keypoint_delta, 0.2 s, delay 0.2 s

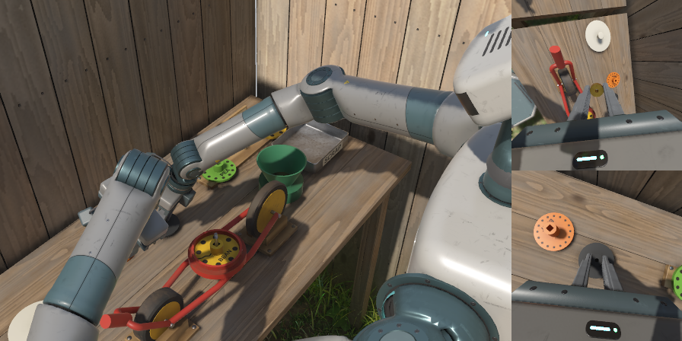R -245 1058 1045, -36 92 18, 45 0 89, 25. L -252 814 742, -29 91 30, -66 -42 63, 31. Base. Camera 1087, 0 65 76, 100 0 0

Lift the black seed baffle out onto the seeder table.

R501508500511501522489500477 L500500500521512481480486520 B500500500
